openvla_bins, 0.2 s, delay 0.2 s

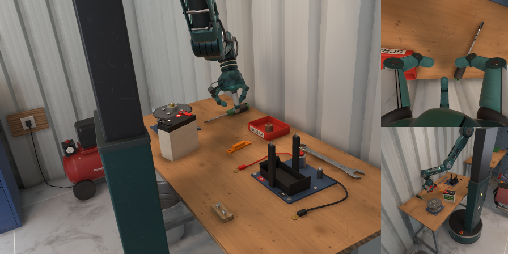R 160 -74 1334, 15 78 60, -16 -58 80, 46, tips 0 -32 137, 27 16 137, -27 16 136. Base. Camera 573, -11 -90 -41

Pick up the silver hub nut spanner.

144 134 118 141 168 154 80 128 128 128 128 128 128 128 128 128 128 128 128
